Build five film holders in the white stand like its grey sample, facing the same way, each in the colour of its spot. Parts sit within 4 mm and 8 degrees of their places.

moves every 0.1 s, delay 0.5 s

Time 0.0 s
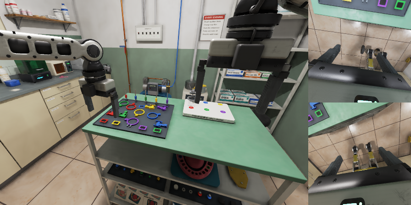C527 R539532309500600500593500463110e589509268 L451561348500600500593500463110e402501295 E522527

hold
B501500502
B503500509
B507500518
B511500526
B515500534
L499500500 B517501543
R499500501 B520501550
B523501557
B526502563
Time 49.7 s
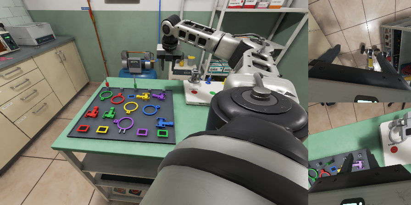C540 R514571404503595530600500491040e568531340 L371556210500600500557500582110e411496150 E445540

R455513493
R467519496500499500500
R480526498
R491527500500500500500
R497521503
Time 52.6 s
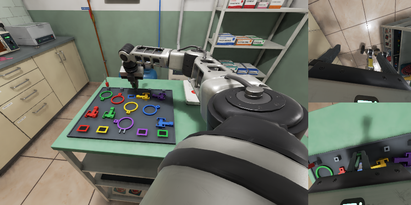C540 R472595401502596530600500492012e534540350 L371556210500600500557500582110e411496150 E445540

R500492500
hold
hold
R501494500
R505488499
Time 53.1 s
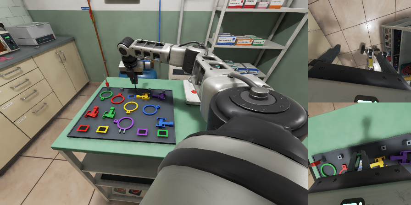C540 R472588401502596530600500492012e534537350 L371556210500600500557500582110e411496150 E445540

R518487498
R532489497
R544490496
R551491495
R554491495
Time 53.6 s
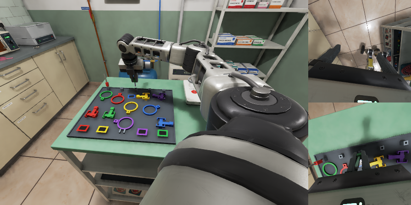C540 R473585401502596530600500492012e535536350 L371556210500600500557500582110e411496150 E445540

R555492495
R554493495
R554494495499501499500
R555496495
R555497494
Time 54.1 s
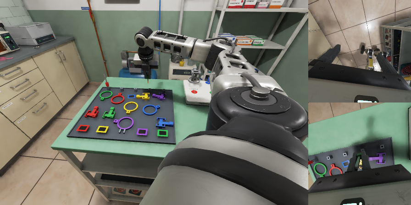C540 R494579399502595530600500492012e552534347 L371556210500600500557500582110e411496150 E445540

R555499494e533497471
R555501495e529498470
R555502495500501500500
R555504495
R555505495
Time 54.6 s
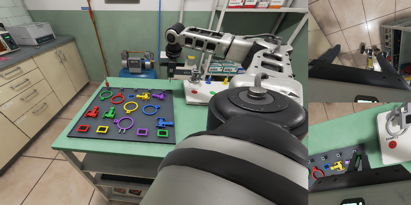C540 R524576396503596529600500492012e575530335 L371556210500600500557500582110e411496150 E445540

R554506495
R552507495e513502477
R547507496e510504481
R537509497e507504486
R526511497
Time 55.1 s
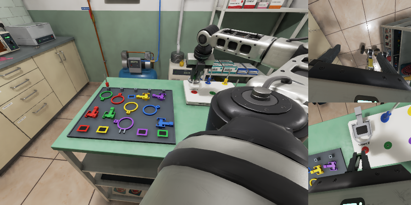C540 R554578393503596529600500491012e590527318 L371556210500600500557500582110e411496150 E445540

R513513499
R505513500
R500509500
hold
hold
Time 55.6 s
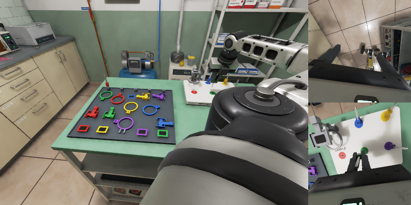C540 R578582391503596529600500491012e597528306 L371556210500600500557500582110e411496150 E445540

hold
hold
hold
hold
hold
hold
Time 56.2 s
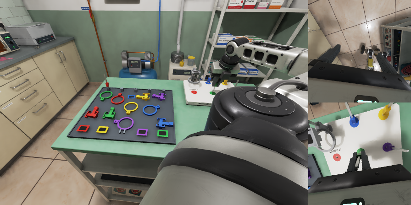C540 R580586391503596529600500491012e598529305 L371556210500600500557500582110e411496150 E445540

R500501500
R500503500
R501505499501501500500
R501506499
R501506499
R500505500
R500505500
R500506500
R500506500
R500505500
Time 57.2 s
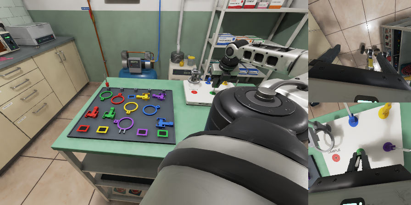C540 R580588391503595530599500490012e598529305 L371556210500600500557500582110e411496150 E445540

R500505500
R500506500
R500506500
R500505500
R500505500
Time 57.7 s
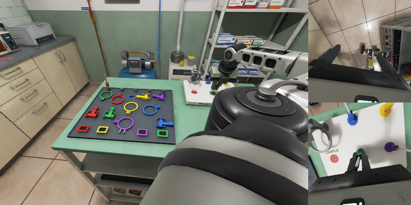C540 R580592390503595530599500490012e598530305 L371556210500600500557500582110e411496150 E445540

R500505500
hold
hold
R500502500500500501528
hold
